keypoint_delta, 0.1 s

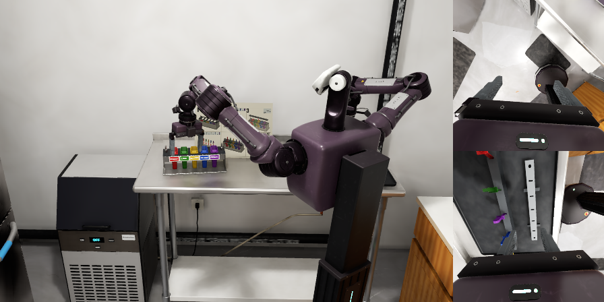R 558 864 1987, -8 100 6, -3 5 -100, 51. L -160 764 1638, -7 100 0, 86 6 51, 110. Base. Camera 1067, 0 42 91, 100 0 0

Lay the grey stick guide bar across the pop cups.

R483497500505500501502500501 L474503500501499503500502505 B488492478
